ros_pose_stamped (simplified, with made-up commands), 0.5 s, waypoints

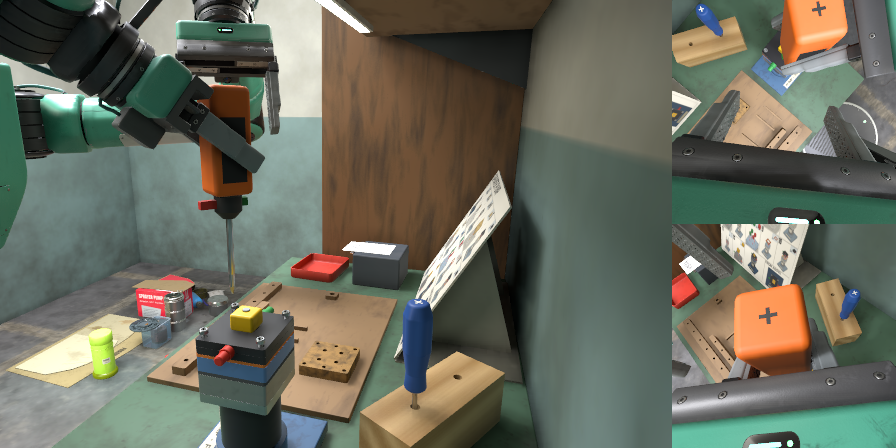R 596 -94 343, 60 52 -61, 66 -75 1, 42. L 567 -25 376, 16 -42 -89, -94 -34 -1, 90. Base. Camera 736 -549 387, -8 97 -24, 100 8 1
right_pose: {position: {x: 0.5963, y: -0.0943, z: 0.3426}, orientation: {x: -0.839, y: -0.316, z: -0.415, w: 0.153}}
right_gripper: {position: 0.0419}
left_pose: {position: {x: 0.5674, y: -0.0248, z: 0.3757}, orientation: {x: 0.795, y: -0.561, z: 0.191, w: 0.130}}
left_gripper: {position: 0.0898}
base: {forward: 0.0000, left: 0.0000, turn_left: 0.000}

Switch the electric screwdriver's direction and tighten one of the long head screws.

right_pose: {position: {x: 0.5960, y: -0.0905, z: 0.3199}, orientation: {x: -0.840, y: -0.316, z: -0.415, w: 0.153}}
right_gripper: {position: 0.0320}
left_pose: {position: {x: 0.5670, y: -0.0247, z: 0.3760}, orientation: {x: 0.795, y: -0.561, z: 0.191, w: 0.130}}
